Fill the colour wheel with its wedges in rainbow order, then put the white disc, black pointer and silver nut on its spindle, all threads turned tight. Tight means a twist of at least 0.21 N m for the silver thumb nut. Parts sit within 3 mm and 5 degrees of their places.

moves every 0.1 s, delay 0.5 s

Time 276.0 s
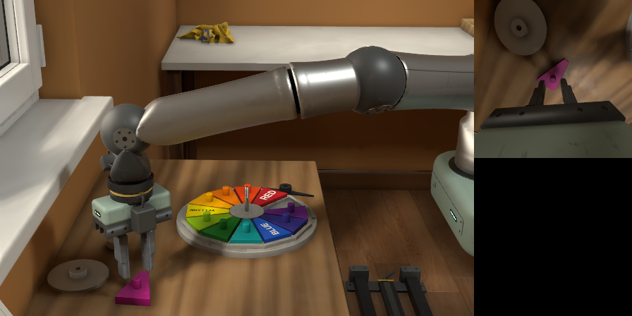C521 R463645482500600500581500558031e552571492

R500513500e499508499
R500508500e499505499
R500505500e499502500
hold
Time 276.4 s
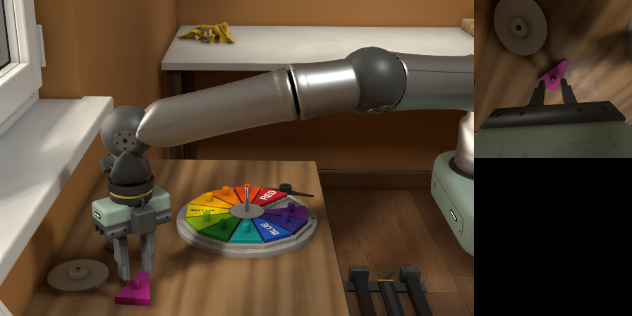C521 R463647482500600500581500558031e551571492

R500501500
R500500500500500500469
hold
hold
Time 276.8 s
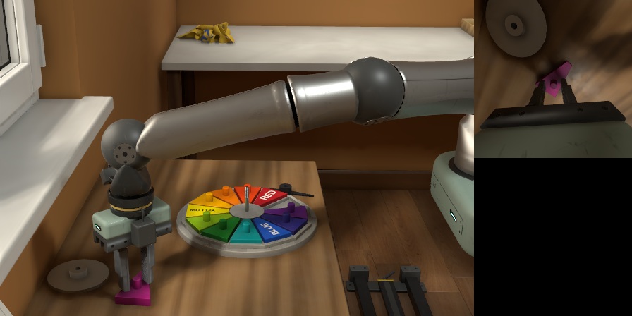C521 R463651481500600500581500558031e551575492

hold
hold
hold
R505492504500497500500
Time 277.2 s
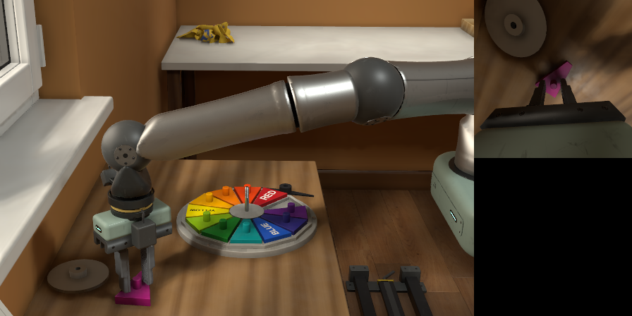C521 R463652482500600500581500558015e551575492

R513484510500492500500
R524478520500485500500
R534477529501478500500
R541477535501472500500e531452491
R544478539501469499500e530453497
R543480542501468499500e527454505
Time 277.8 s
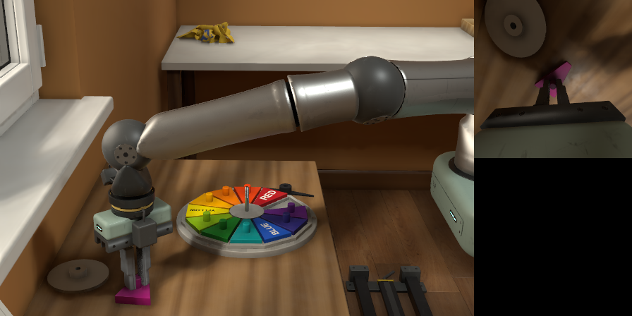C521 R465649483500600500579500561013e554570490

R543482542500466499500e524454513
R543484543500464499500e522456519
R541485545501463500500
R540487547501461500500
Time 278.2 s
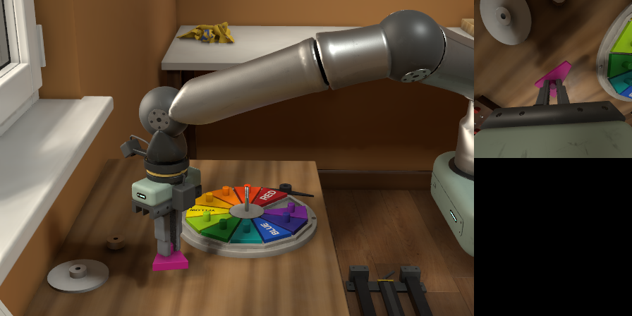C521 R480640496499600500552501586013e567549486

R538490548501459500500
R535493548501457500500e512467538
R532497547500457499500e508473538
R528505546500458499500e501480538
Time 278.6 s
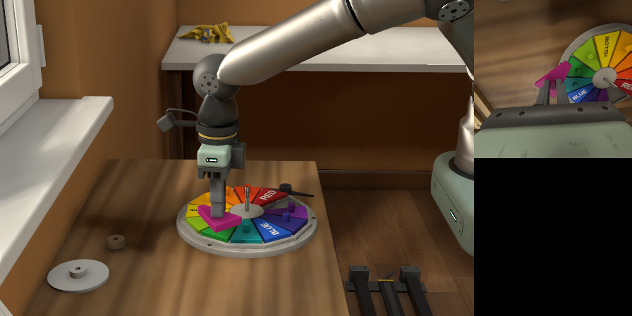C521 R497633512500600499508501600013e575534491

R523514544501460500500
R516523534501468500500
R510529523500478500500
R505527512500488500500
